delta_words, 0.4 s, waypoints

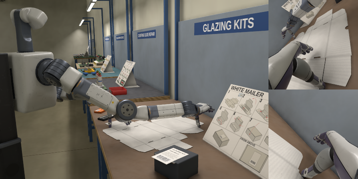R 377 434 1386, 40 81 43, 55 -59 59, 96, tips 16 -8 123, 21 106 124, 4 106 125, -13 107 122, -28 104 102. L -101 453 1369, 24 96 -11, -88 26 40, 96, tips 15 12 123, 21 -106 124, 4 -106 125, -12 -107 122, -28 -104 102. Base. Camera 480, -1 18 98, 100 3 0

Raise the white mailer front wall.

R left 30 down 6 near 48 tipnear 3 ccw 3 tipleft 3t500494498i500500500m500500500r500500500l500500500 L left 22 tipaway 0t500499500 B500500500
